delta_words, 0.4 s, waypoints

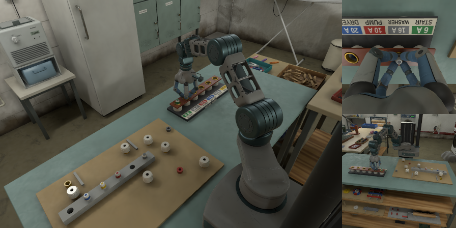R 49 698 1004, 0 100 0, -100 0 -1, 17, tips 0 -17 155, 18 0 155, 0 18 154, -17 0 155. Base. Camera 771, -3 64 77, 100 4 0

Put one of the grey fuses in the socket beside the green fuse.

R right 0 open 30t500484502i516500502m500516502r483500502 B500500500
